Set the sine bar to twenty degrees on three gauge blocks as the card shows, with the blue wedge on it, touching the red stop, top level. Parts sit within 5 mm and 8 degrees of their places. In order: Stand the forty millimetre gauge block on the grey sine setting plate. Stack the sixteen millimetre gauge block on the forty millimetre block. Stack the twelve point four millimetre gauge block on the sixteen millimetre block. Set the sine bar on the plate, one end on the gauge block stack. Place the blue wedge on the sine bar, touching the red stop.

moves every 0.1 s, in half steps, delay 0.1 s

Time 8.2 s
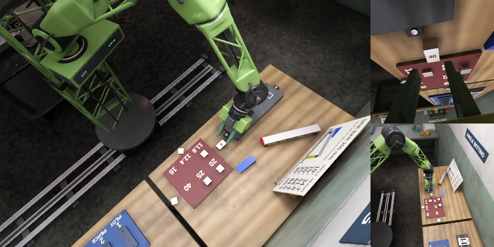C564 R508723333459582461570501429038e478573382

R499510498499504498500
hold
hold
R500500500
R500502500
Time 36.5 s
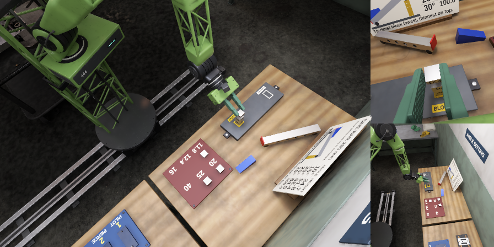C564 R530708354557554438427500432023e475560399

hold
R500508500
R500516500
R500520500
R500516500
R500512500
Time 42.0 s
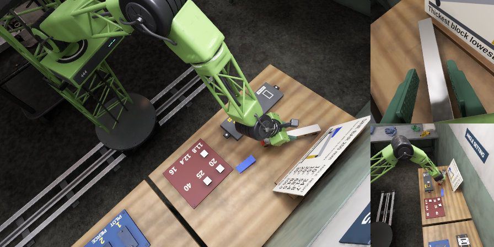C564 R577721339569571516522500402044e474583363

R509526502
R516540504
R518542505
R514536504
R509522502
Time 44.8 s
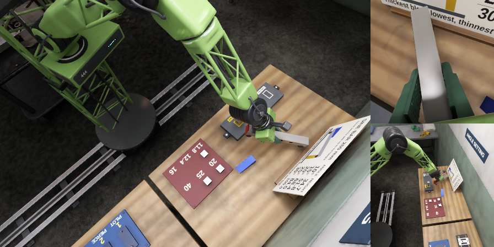C564 R561716331552585488475502403030e468567371

R444472479497536511500
R451474482498532509500
R456478484498528507500
R457476482495528506500
R451474482494532506500
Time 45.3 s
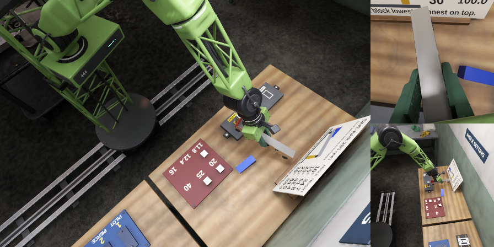C564 R548711325538588472447496415030e465560374

R446474481492534507500
R446476481491536505500
R446474479491536505500
R444472479489536503500
R444474479489536503500
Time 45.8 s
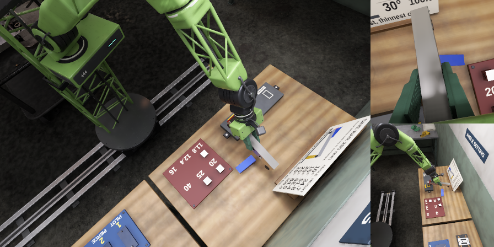C564 R534707319521587455423487438030e463555377

R444476481488534502500
R444476479486534502500
R444474479484534503500
R446474479484534501500
R446476481483534499500
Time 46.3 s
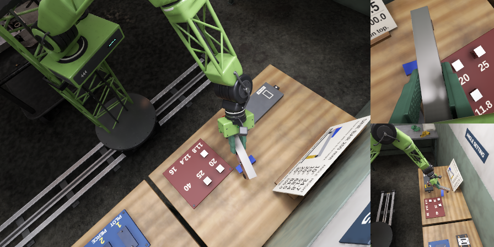C564 R519702313503580441408480468030e462553379

R444476481481534499500
R444476481481532499500
R446474481479532498500
R446474479479530498500
R446476481477530499500
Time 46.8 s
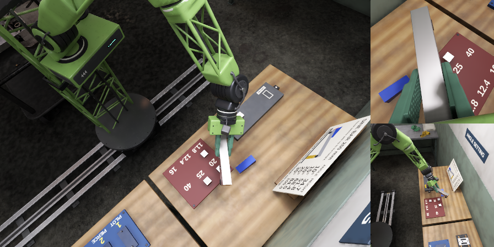C564 R504697307484569429402479502030e462554378

R444476481477530499500
R445476483474528497500
R445476483474526497500
R447478483474526497500
R454478485475522499500
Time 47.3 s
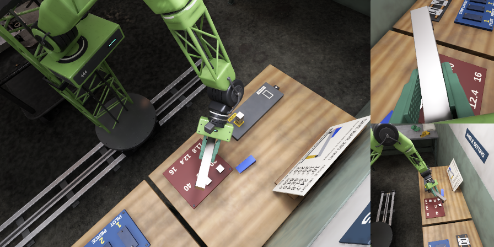C564 R490693302466553422406485531030e464557376

R463482488479518498500
R475484493485512498500
R484488496492506500500
R494492500496502501500
hold
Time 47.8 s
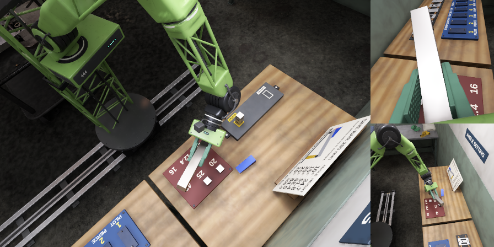C564 R482690299457543421411491544030e464559374

hold
B500501500
B501504499
B503509497
B504515495
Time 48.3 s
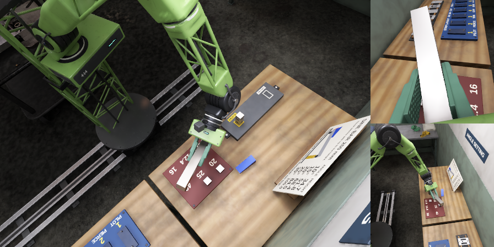C564 R483690299456543421411491544030e465559374

B505521494
B507527492
B509532491
B509537489
B510541488
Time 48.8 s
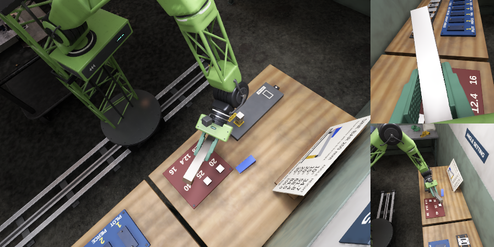C564 R489690305454543422412491547030e474559381

B511546486
B511550485
B512554484
B512558483
B512561482
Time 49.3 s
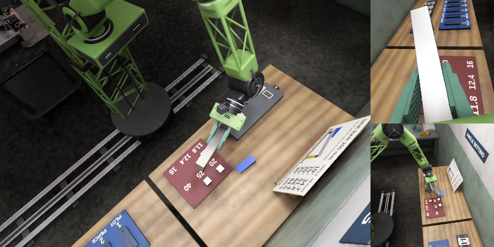C564 R501690316449543425415491552030e490559393

R501492504498500501500 B511564481
B510567481
B511568480
B510569480
B508570479
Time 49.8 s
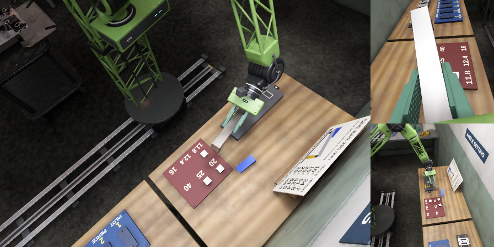C564 R515690331444542429419491558030e510559408

B507571480
B506571480
B505570480
B504569480
B503567481
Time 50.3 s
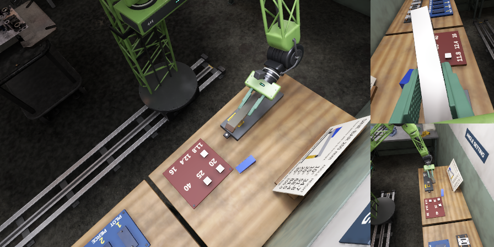C564 R529690348439542433424491564030e530559425

B502564481
B501561482
B500558483
B499555484
B499551485
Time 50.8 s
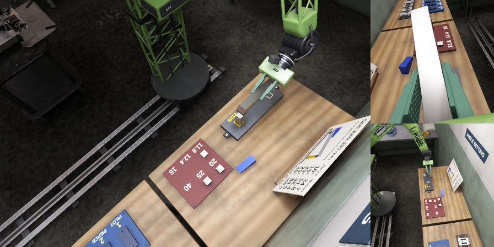C564 R540690363435542437428491569030e546559440

B498547487
B498542488
B498537489
B498531491
B498526493
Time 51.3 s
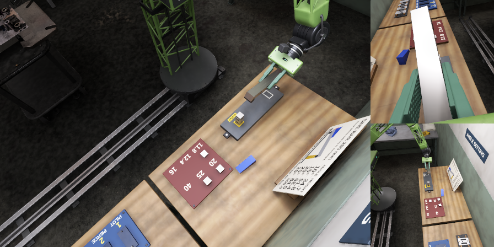C564 R548690374432542440431491572030e557560450

B498520494
B499514495
B500509497
hold
hold
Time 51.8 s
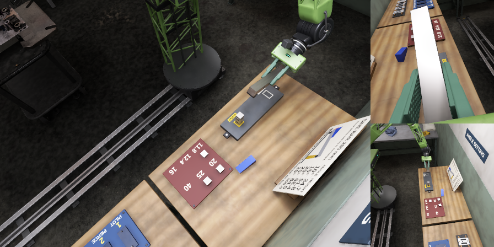C564 R550690377431542441432491573030e560559453

hold
hold
hold
R498500499
R494506495
R487518491
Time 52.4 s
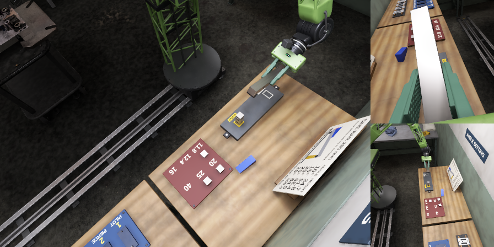C564 R550691377431542441432491573030e560560452

R481528487
R475542480
R474552477
R477550480
R483540484
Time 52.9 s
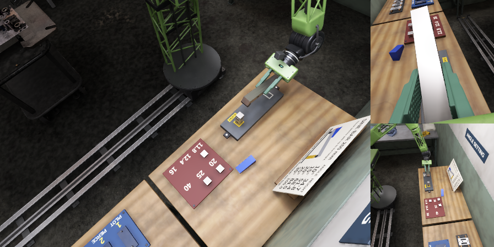C564 R544702371431542441432491573030e560570444

R489526493
R495516497
hold
R501496502
hold
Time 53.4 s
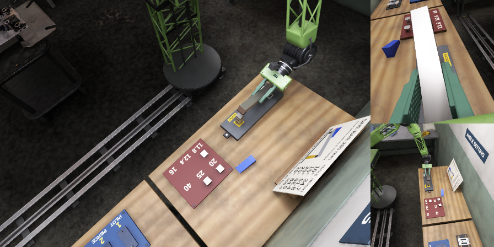C564 R542709369431542441432491573030e560575441

hold
hold
hold
R501492502
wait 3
R500504500
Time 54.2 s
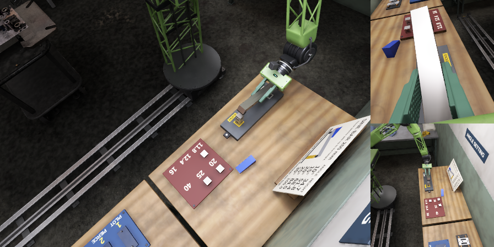C564 R542709370431542441432491573030e560574441

R498514499
R499520498500498500500
R501518502
R501510504
R501504502
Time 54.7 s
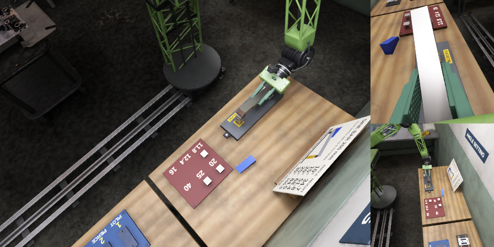C564 R541714369432543441432492572030e561579439

R502498499
R504496499498500501500
R504498499
R501498502496500499500
R499496502494500495500
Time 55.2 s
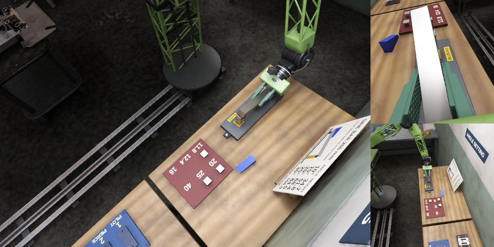C564 R542715369432542440432492573030e561580438

R497496505492500494500
R497496505492500494500
R497498505494500495500
R499498504497500497500
hold
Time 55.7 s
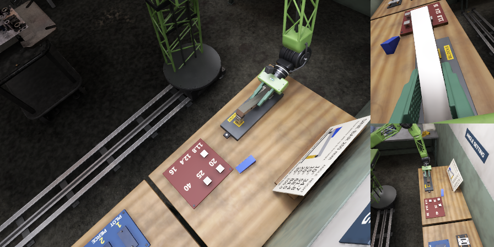C564 R541716369434542438431500573030e561579438

hold
hold
R501494502
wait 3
R500500500500500500514
hold
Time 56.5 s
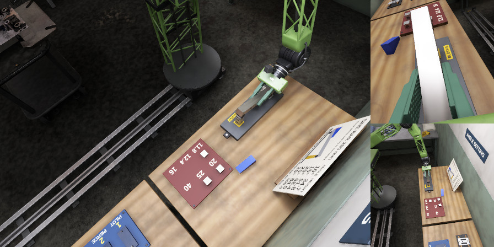C564 R541716370434542438431500573031e561579438

hold
hold
R500500500
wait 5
R500502500
hold
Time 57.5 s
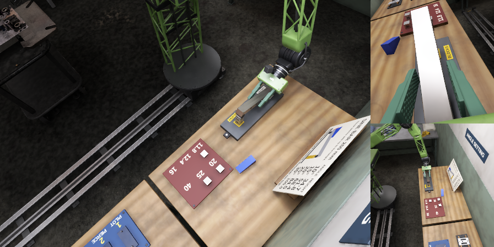C564 R541716370434542438431500573044e561579438

hold
hold
R506488506
R514472510
R524446516501500498500
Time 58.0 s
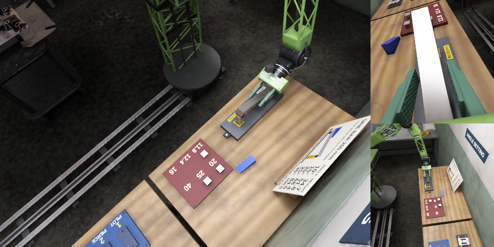C564 R543713371434542438431500573044e561577440

R528430510503502497500
R519438471506506494500
R504466424509508489500
R490492397512508486500
R483504396512506486500
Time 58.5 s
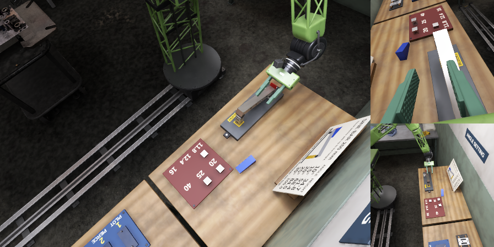C564 R546701359435551444435500576044e554568441

R479514398510506486500
R477522396509506487500
R475528397509506487500
R476534399509506487500
R472542402509506487500
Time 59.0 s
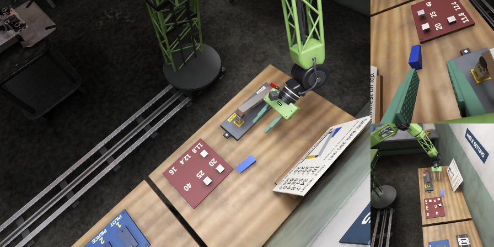C564 R540707332438564454440500580044e543579427

R472546408507504489500
R472550421506504492500
R475554439504502493500
R480544462
R487528483499500498500
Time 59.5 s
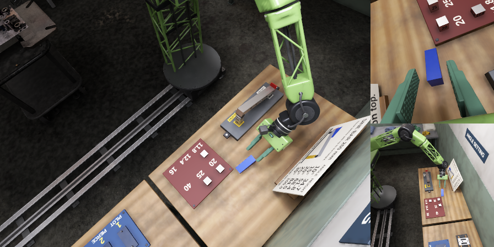C564 R533720313442571460443500582044e535595415

R496514493
hold
hold
R501500502
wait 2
R498508499
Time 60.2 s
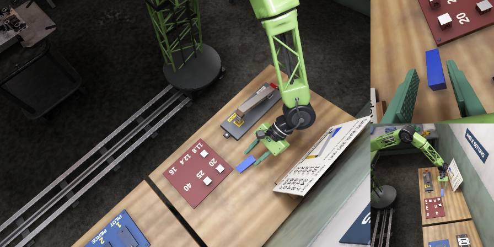C564 R533721313442570460443500582044e535596414

R494520495
R489532493
R487538491
R487538491
R487536491
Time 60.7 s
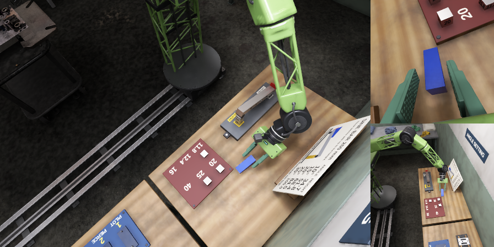C564 R530728311442570460443500582044e534603411

R489528493
R494516495
R499506498
hold
R500502500500500500472
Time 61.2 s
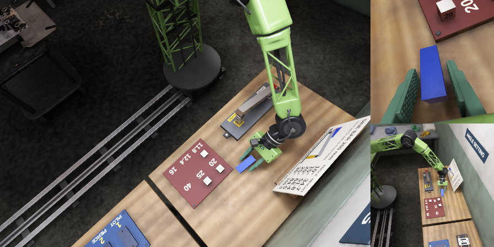C564 R529734310442570460443500582044e533606409

R498500501
hold
hold
hold
hold
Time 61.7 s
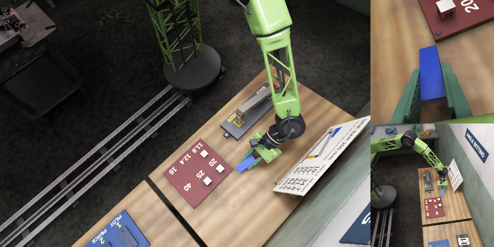C564 R528734310442570460443500582028e533606409

hold
hold
R502486501
R504470505
R513444521496500501500
R524426537495500504500
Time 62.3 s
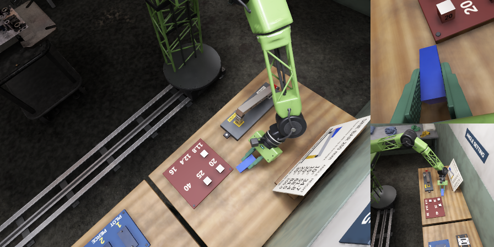C564 R529730311442570460443500582028e534601412

R536424556495500506500
R539430568494500506500
R542438575494500508500
R541444580494498508500
R540454584492498509500
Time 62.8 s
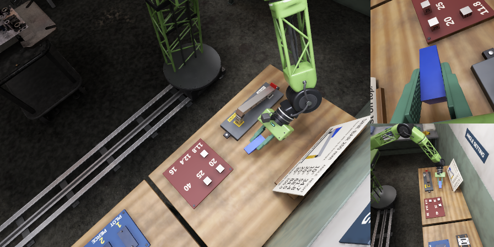C564 R537713325439566456443502582028e540586422

R539456586492498509500
R537462589493498511500
R536466591493498511500
R535470594493496511500
R533476595491494511500
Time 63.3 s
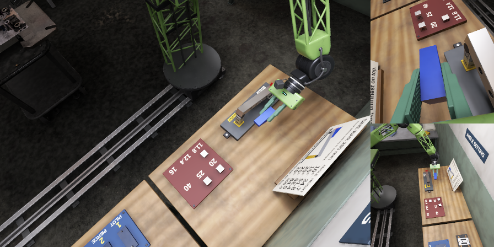C564 R548702351435556449440503580028e553570439

R529482596491494511500
R528492598491492511500
R525504595491492511500
R520520588493492511500
R514536567497494509500
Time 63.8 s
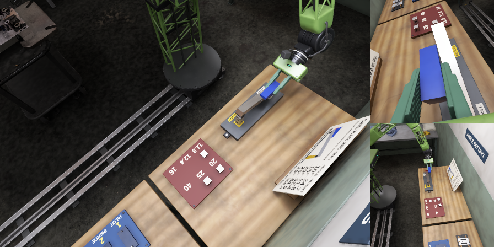C564 R555700376435545440434504575028e566567452

R508542546500496508500
R503538522502498506500
R500526508
R499512502501500502500
hold
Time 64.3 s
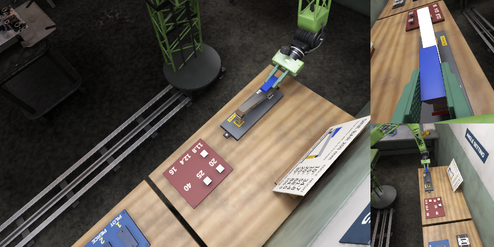C564 R556709384434542438431501573028e572574452

hold
hold
R501508498
R501518498
R499522498
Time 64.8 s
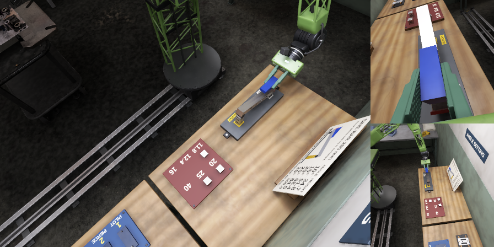C564 R557711384434542438431500573028e573576451

R500518500
R501514502
R501510502
R501504502
R503502503
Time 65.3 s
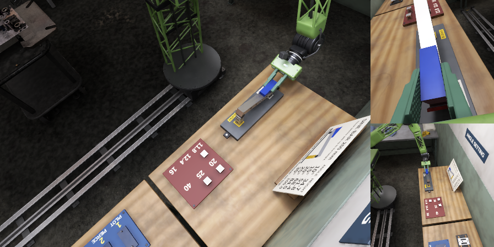C564 R557715384434542438431500573028e574579450

hold
R503502503
hold
hold
R500498500
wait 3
R502500499500500500514
